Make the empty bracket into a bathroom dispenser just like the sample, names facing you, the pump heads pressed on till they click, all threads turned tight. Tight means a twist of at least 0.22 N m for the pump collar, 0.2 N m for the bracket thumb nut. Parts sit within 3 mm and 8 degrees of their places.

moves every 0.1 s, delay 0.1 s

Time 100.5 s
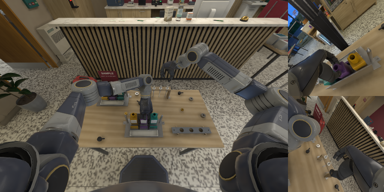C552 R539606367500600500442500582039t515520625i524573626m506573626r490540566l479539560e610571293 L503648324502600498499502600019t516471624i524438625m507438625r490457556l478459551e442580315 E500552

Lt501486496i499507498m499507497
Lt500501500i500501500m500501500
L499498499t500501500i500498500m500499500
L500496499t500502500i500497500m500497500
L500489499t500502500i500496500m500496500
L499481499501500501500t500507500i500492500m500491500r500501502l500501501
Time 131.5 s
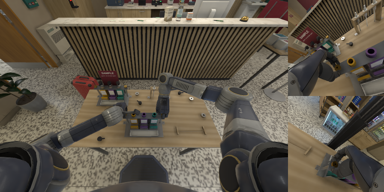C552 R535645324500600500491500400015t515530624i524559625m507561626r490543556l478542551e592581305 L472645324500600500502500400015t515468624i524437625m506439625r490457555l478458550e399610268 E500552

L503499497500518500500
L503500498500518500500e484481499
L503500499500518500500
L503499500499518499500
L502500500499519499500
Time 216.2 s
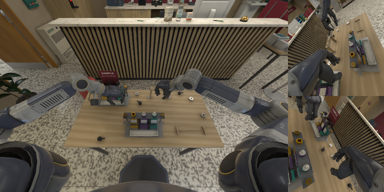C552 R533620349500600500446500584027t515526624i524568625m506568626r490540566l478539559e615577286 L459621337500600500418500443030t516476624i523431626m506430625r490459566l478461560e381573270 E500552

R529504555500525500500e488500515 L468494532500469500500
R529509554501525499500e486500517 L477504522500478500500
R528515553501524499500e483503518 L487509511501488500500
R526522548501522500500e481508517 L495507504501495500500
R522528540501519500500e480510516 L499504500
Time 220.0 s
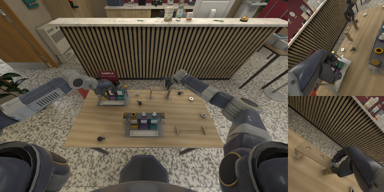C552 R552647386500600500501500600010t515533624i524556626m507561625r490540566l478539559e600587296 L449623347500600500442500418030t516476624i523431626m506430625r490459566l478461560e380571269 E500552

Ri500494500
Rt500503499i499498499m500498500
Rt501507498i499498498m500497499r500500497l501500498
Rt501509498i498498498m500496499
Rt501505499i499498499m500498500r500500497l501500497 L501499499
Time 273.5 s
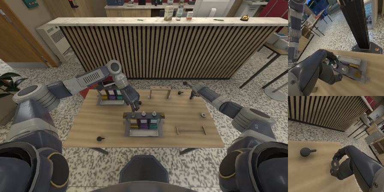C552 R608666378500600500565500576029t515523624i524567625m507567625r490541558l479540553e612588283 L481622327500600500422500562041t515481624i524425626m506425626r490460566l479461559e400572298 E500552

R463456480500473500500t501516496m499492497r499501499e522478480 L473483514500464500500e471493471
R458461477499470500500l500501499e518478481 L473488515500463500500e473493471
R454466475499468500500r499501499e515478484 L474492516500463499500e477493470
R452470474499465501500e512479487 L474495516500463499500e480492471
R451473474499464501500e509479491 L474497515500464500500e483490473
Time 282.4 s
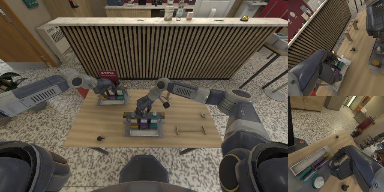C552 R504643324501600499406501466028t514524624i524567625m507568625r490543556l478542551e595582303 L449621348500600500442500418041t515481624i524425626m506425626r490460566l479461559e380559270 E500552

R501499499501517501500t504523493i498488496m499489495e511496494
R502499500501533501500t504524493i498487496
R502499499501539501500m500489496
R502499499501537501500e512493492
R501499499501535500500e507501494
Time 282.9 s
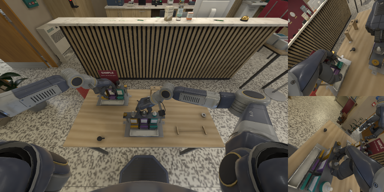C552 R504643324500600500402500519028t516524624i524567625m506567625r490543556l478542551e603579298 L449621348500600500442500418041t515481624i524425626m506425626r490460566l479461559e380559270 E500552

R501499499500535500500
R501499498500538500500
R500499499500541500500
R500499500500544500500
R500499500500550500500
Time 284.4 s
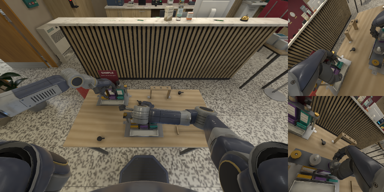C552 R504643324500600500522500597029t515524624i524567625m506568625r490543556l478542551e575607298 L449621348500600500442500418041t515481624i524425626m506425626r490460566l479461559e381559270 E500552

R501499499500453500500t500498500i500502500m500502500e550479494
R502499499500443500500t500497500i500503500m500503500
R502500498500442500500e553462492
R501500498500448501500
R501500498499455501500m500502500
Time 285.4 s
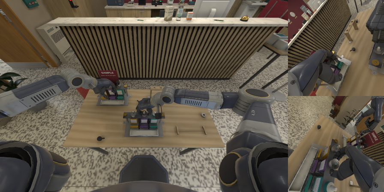C552 R504643325501600500401501512036t516521624i524571625m506572625r490543556l478542551e602577299 L449621348500600500442500418041t515481624i524425626m506425626r490460566l479461559e380559270 E500552

R500499498500461501500e483521506
R500500498500457501500
R501500499500451500500e465506520
R501500499500445499500
R500500499500443500500e447492526
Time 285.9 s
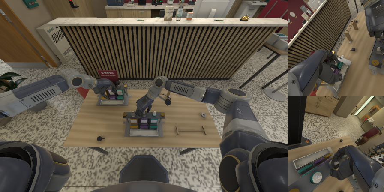C552 R504643324500600500427500431035t516521624i524571625m506572625r490543556l478542551e586582307 L449621348500600500442500418041t515481624i524425626m506425626r490460566l479461559e380559270 E500552

R500500499500442500500
R501499500501441499500e443486518
R501499500501444499500r500499502l500499501
R501499499501464499500t499500500i500501500r500499504l500500503
R501500499501487499500l501498505
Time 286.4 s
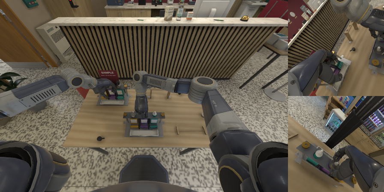C552 R504642324499600499515500401036t516521624i524571625m506572625r490542558l478541552e562577315 L449621348500600500442500418041t515481624i524425626m506425626r490460566l479461559e381559270 E500552

Rr500497504l500499503
Rm500501500r500498504l501497504
R502499500500500500500l501499504
R501499499r500500502l501499503
Rt500505500i500496500m500495500r500501503l500500502
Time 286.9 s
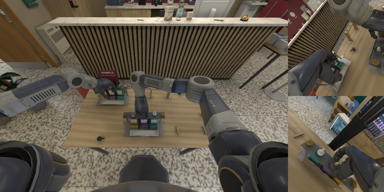C552 R504642324500600500517500401036t515521624i524572625m506573625r490539564l479539558e561577315 L449621348500600500442500418041t515481624i524425626m506425626r490460566l479461559e380559270 E500552

R500500499500501500500l500500501
R501500499500502500500i500496500m500495500
R501500499501503500500t500499500i500496500m500500499e502497500
R501500499501513500500t500504499i499499500m500497499e510499499
R501500499500535500500t501515497i499495499m500493498r500500498l500501498
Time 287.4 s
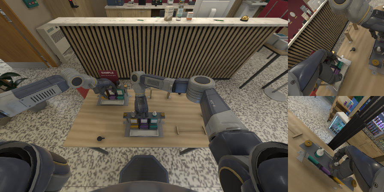C552 R504643324500600500507500400031t515522624i524567625m506570625r490540566l479539559e563577315 L449621348500600500442500418041t515481624i524425626m506425626r490460566l479461559e381559270 E500552

R501500499500552501500t502524493i498492497m499489496r500500497l501500497e547512489
R502500499500557501500t503523493i499490497m499489496l501501497
R502500499500558500500t503524492i498488496m499487495r500500497l501501497e554512478
R501499499500558500500t503523493r500500497e551506476
R500499499500555501500i498488497l500500498
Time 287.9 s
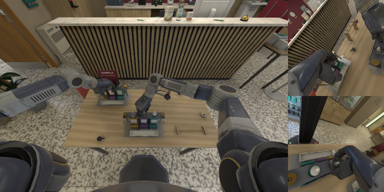C552 R504643324501600500417501444027t514526624i524568625m506569625r490540562l479540555e590582306 L449621348500600500442500418041t515481624i524425626m506425626r490460566l479461559e380559270 E500552

R500499499501547501500r500500497l500500498e534496480
R501499499501542500500
R501499499500539500500m500488496r500501497l500501498
R501499499500536501500e511496492
R501500498500534501500
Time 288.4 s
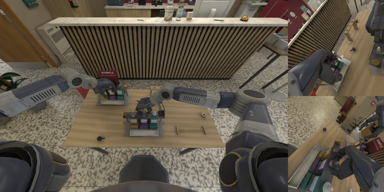C552 R504643324501600500402501521027t514526624i524568625m506569625r490541558l478541552e603579298 L449621348500600500442500418041t515481624i524425626m506425626r490460566l479461559e380559270 E500552

R500500498500535500500r500501498l500501498
R500500499500537500500
R500499500500540500500
R500499500500545500500r499502499
R500499500501551500500e462539504
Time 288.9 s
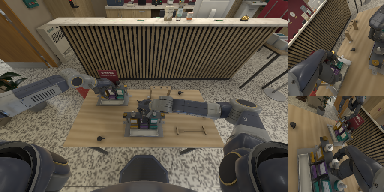C552 R503643324500600499442500581027t514526624i524568625m506569625r490542556l478542551e598594295 L449621348500600500442500418041t515481624i524425626m506425626r490460566l479461559e380559270 E500552

R500499500500556499500
R501499500500559499500e440531510
R501499500501550499500
R501499499501527499500
R502499499500508499500
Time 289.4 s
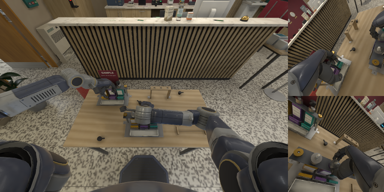C552 R504643324499600500525500597027t514526624i524567625m506569625r489543555l478542551e575608298 L449621348500600500442500418041t515481624i524425626m506425626r490460566l479461559e381559270 E500552

hold
R502499499
hold
Rt503520494i498490497m500490496
R501499499500499500500t501509498i499496499m500496499
R501499499500497500500t500499500i500501500m500501500
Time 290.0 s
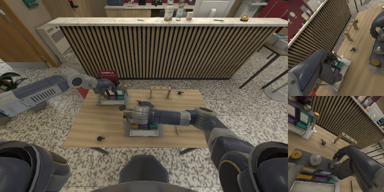C552 R504643324500600500526500597028t514525624i524568625m506569625r489543555l478542551e574608298 L449621348500600500442500418041t515481624i524425626m506425626r490460566l479461559e381559270 E500552

R501499499500479500500t500498500i500502500m500502500e523490500
R501499499500456500500t500497500i500503500m500503500
R502499499500444500500e558471492
R502500498500442500500e554462493
R501500497500447501500
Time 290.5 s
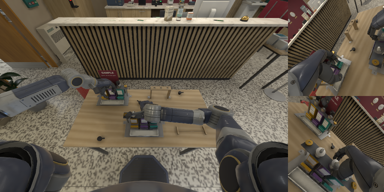C552 R504643325501600500460501592035t515522624i524571625m506572625r489543555l478542551e595596296 L449621348500600500442500418041t515481624i524425626m506425626r490460566l479461559e380559270 E500552

R501499498500454501500
R501499499500458501500r500499502l500499501
R500499500500462501500
R501499500500465501500
R501499500500466501500l501500501
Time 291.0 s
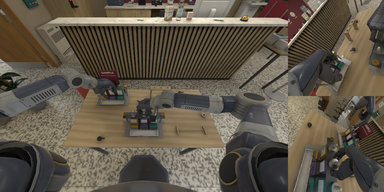C552 R504643324501600500406501533035t514521624i524571625m506572625r490542557l478541551e603577299 L449621348500600500442500418041t515481624i524425626m506425626r490460566l479461559e380559270 E500552

R500499500500465501500
R499499499499462501500e484524505
R500500499499459501500
R501500499500453500500
R500500499501446500500r500500501l500500501
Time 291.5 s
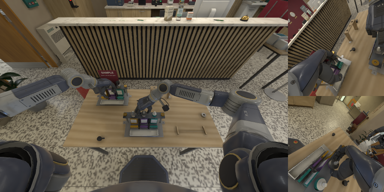C552 R504643324500600500408500462035t514521624i524571625m506572625r490542558l478541552e592583304 L449621348500600500442500418041t515481624i524425626m506425626r490460566l479461559e380559270 E500552

R500500498500442500500e448492526
R500500499500442499500e444483525
R500500500501442499500i500501500r500498503l500500502e443481520
R501500499501442500500r500498504l500500503
R501499499501459500500m501500500r500499504l501498503e463489507
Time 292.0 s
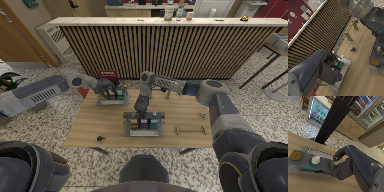C552 R504643324499600500491500400036t514521624i524572625m506572625r490541560l478541554e565578315 L449621348500600500442500418041t515481624i524425626m506425626r490460566l479461559e381559270 E500552

R501499500501483499500r500500504l501498503
Rr500500502l501499503
Rr500500502l501499502
Rr500500502l500500502
Rt501500500
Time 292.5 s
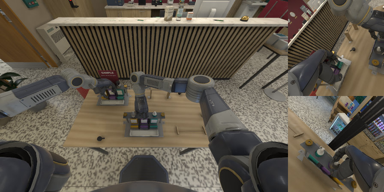C552 R503643324500600500517500401036t514521624i524572625m507572625r490540565l479539558e560576316 L449621348500600500442500418041t515481624i524425626m506425626r490460566l479461559e380559270 E500552

Rt501504500i500495500m500495500
R501499499500501500500
R502499498500502500500t500504500i500495500m500494500
R502500499500502500500t500502500i500499500m500499499
R501500499500509500500t501512498i499495499m499495498r500500498l501500499
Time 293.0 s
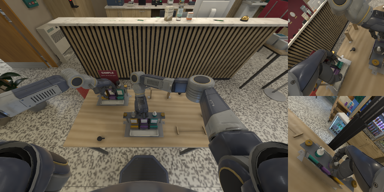C552 R504643324500600500515500401031t515522624i524569626m507568626r490540566l478539559e561576316 L449621348500600500442500418041t515481624i524425626m506425626r490460566l479461559e381559270 E500552

R501500499500531500500t502522494i499491497m499491496r500500497l501500497e525507496
R501500498500550500500t503526492i498488497m499488496
R502500499500557501500m500488495r500500497e554511485
R502500499501558501500t503525492i498487496m500486495r500500497l501501498
R501500499500558500500i498486496l501501498e552507476
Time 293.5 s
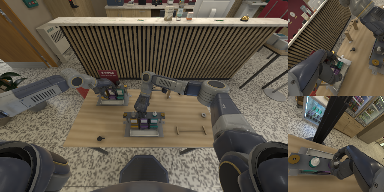C552 R504643324500600500443500418028t515526624i524569625m506569625r490540563l479539556e584581309 L449621348500600500442500418041t515481624i524425626m506425626r490460566l479461559e380559270 E500552

R500499499500556501500r500500497l501501498
R500499499500548501500l500500498e535496480
R500499499500541501500r500501497l500500498
R501500499501538500500
R501500498500536500500r500501498l500501498
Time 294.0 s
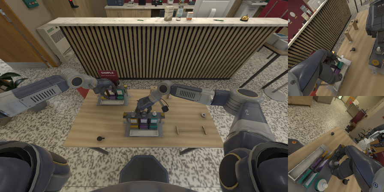C552 R504643324500600500400500497028t515525624i523568625m506568625r490541559l479540553e601577300 L449621348500600500442500418041t515481624i524425626m506425626r490460566l479461559e380559270 E500552

R501499498500533500500e507495496
R500499498500532500500
R500500498500535500500r500501499l500501499
R500500499500539500500
R500499500501542500500
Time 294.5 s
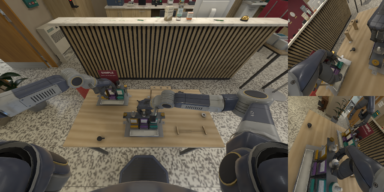C552 R504643324501600499419501558028t515525624i523568625m506568625r490542557l478541551e602584297 L449621348500600500442500418041t515481624i524425626m506425626r490460566l479461559e380559270 E500552

R500499500501547500500
R501500501500554500500e457541505
R501500501500558500500
R501500500500557499500e439528509
R501499498500539498500
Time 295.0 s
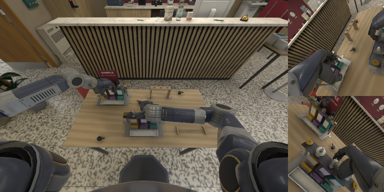C552 R503643324498600500502500600028t515525624i523568625m506568625r490542557l478542551e579605299 L449621348500600500442500418041t515481624i524425626m506425626r490460566l479461559e380559270 E500552

R501499498500516498500
hold
hold
hold
R501499499500499500500t503522493i499489497m500489496r500501499
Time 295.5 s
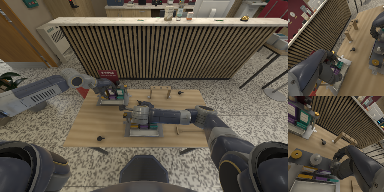C552 R503643324500600500526500597028t515525624i523568625m506568625r490542557l478542551e574606299 L449621348500600500442500418041t515481624i524425626m506425626r490460566l479461559e380559270 E500552

R501499499500494500500t501509498i500495499m500495499
R501499500501474500500t500499500i500501500m500501500r500499500e528488498
R501499499500453500500t499498500i499502500m500502500r500499501
R502499498500444500500t499497500i499503500m500503500e557468492
R502500498500443501500i500503500m500503500
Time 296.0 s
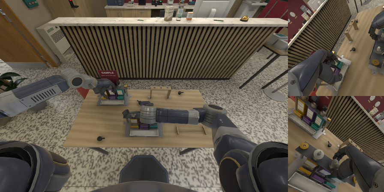C552 R504644324501600500477501597032t515523624i523570625m506570625r490542557l478542551e591598297 L449621348500600500442500418041t515481624i524425626m506425626r490460566l479461559e381559270 E500552

R501500498500448501500i500501500e539458496
R500499499500455501500r500500501l500500501
R500499499500460501500r500499502l500499501
R501499500500464501500i500501500r500499504l501498505
R501499500500468501500
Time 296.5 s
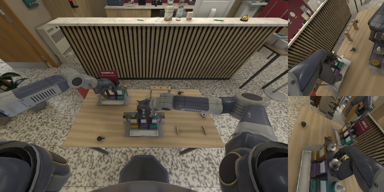C552 R504644324501600500410501544036t515521624i523572625m506572626r490541558l478541552e603575299 L449621348500600500442500418041t515481624i524425626m506425626r490460566l479461559e380559270 E500552

R500498500500469501500r500500503
R500499500500467501500r500500502l500500502e492516502
R500499499500461500500r500500502l500500502
R500500498500457500500r500500502
R500500499500452500500r500500502l500500502
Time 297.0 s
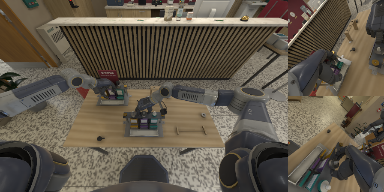C552 R504643324501600501402501478036t515521624i523573625m506572626r490541563l479540557e596580302 L449621348500600500442500418041t515481624i524425626m506425626r490460566l479461559e380559270 E500552

R500500499500446500500e456501524
R500500499500443500500r500500502
R500499499500442500500r500499501l500499501e443491523
R501499499500441499500r500499501
R501499500501442499500e444487513
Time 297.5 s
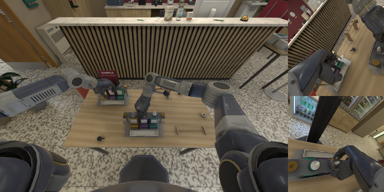C552 R504644324499600500470499405036t515521624i523573625m506572626r490540565l478539559e570578314 L449621348500600500442500418041t515481624i524425626m506425626r490460566l479461559e380559270 E500552

R501500500501459499500
R501499500501483499500
Rr500500501
hold
hold
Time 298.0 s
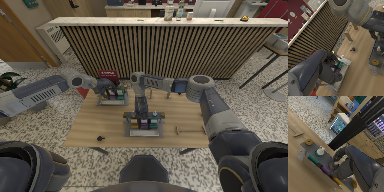C552 R504643324500600500517500401036t515521624i523573625m506572626r491540566l478539559e560576316 L449621348500600500442500418041t515481624i524425626m506425626r490460566l479461559e381559270 E500552

hold
R500500499500501500500t500505500i500495500m500495500
R501500499500502500500
R501500498500502500500i500495500m500494500
R501499498500506500500t500501500i500499500m500499500
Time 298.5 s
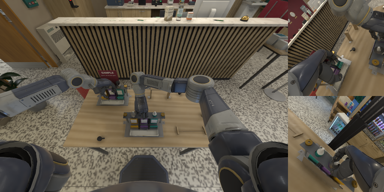C552 R504643324500600500515500401031t514523625i524569626m506569626r490540566l478539559e561576316 L449621348500600500442500418041t515481624i524425626m506425626r490460566l479461559e381559270 E500552

R501500499501526501500t501511498i500496499m500495498r500500498l501500499e523504497
R502500499501547501500t502521494i499491497m500491496r500500497l501501497
R502500499500556500500t504527492i498488497m500488495e552512486
R502500499499558500500t504525492i498488497r500500497l501500497e554509481
R501499499500559501500t504525492i498487496m500487495r500500497l500500498
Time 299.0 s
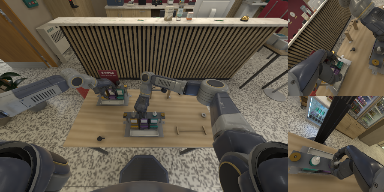C552 R504644324501600500447501415028t514526624i524568625m506568625r491540563l479540557e582580310 L449621348500600500442500418041t515481624i524425626m506425626r490460566l479461559e380559270 E500552

R500499499501557501500l500500498e549503475
R500499499500550501500r500500497l500500498
R500499499500542501500e526486487
R501499499500538501500i498487497m499487495r499500497l500501498e518474494
R501499499500533500500
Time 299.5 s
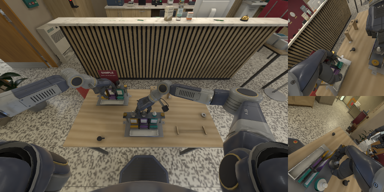C552 R503644324501600500400501493027t514526624i524568625m507568625r491540559l479539554e600575301 L449621348500600500442500418041t515481624i524425626m506425626r490460566l479461559e380559270 E500552

R500499498500529500500e502474503
R500499498500528501500t504525492r500501499l500501498
R500500498500528501500
R501500498500531500500
R500499499500537500500t505525492r500501499
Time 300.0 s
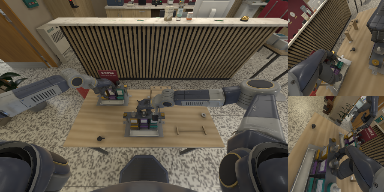C552 R504644324500600500412500547027t514526624i524568625m506568625r490540557l478541551e602573300 L449622348500600500442500418041t515481624i524425626m506425626r490460566l479461559e380559270 E500552

R500499500500541500500e488544496
R500499500500547500500
R500499500500554499500r500502499l500501500e458543508
R500500500500558499500e445537512
R500500500501557499500
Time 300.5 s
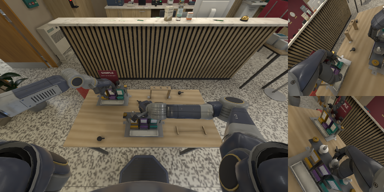C552 R503644324499600499480501598027t515525624i524568626m506568625r490542556l478542551e585596302 L449621348500600500442500418041t515481624i524425626m506425626r490460566l479461559e380559270 E500552

R501499499501539498500
R501499498500516498500
hold
hold
R501499499500499500500t502516496i499492498m500492498
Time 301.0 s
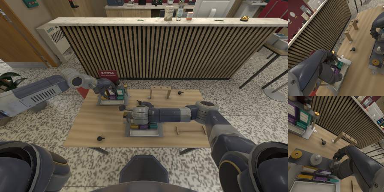C552 R503644324500600500526500596027t515526624i524568626m506568625r490543556l478542551e574602302 L449621348500600500442500418041t515481624i524425626m506425626r490460566l479461559e380559270 E500552

R501499499500494500500t500503500i500499500m500499500e507494502
R501499500500474500500t500499500i500501500m500501500
R501499499500453500500t500498500i500502500m500502500e549474495
R501499498500443500500t500497500i500504500m500504500e556464492
R502500498500443500500
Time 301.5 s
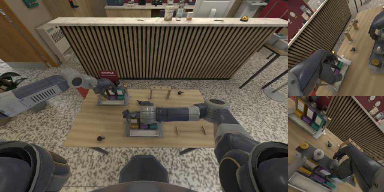C552 R503644324501600500477500597032t516523625i524570626m506570626r490543556l478542551e592591301 L449621348500600500442500418041t515481624i524425626m506425626r490460566l479461559e380559270 E500552

R501500498500449501500e536457494
R501500498500456501500r500499502l500499501
R501499499499461501500r500497503l501498505
R500498500499467501500r500498506l500498503
R500498501500472501500r500500504l500499502
